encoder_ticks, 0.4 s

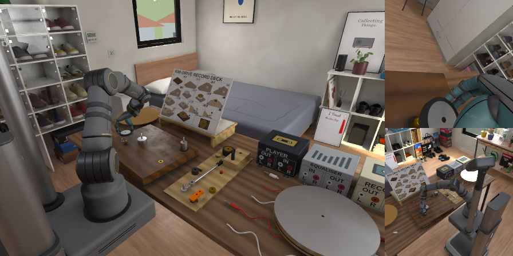R joints -49 33 -19 90 52 69 -113, 364 336 900, -1 -1 -100, -52 85 -1, 53, tips 13 7 105, 18 72 105, 3 73 105. Torso joints 499. Base. Camera -183 -587 1417, 67 59 -44, 65 -76 -2
1495,2428,1833,3068,2636,2832,762,53,13,7,105,18,72,105,3,73,105,499,0,0,2048

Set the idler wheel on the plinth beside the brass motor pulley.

1469,2500,1844,3013,2661,2816,748,38,14,24,103,18,60,104,3,67,105,499,0,0,2048
